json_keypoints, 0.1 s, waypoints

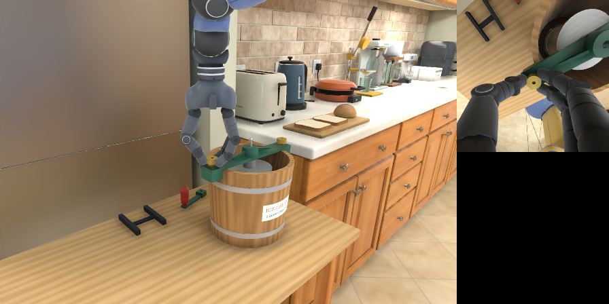R 589 -622 242, -1 1 -100, -87 -50 1, 15, tips 0 -21 176, 15 16 177, -15 18 178. Base. Camera 290 38 513, 34 -88 -34, -93 -37 2
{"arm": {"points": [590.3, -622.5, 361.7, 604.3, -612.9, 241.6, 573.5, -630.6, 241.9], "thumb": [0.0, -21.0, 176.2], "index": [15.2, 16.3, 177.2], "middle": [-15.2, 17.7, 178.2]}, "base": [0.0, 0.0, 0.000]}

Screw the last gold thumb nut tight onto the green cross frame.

{"arm": {"points": [590.2, -621.6, 361.5, 599.3, -618.2, 241.4, 578.5, -624.0, 241.6], "thumb": [0.0, -13.6, 173.5], "index": [15.2, 10.8, 175.1], "middle": [-15.2, 9.1, 175.4]}, "base": [-0.1, 0.0, -0.001]}
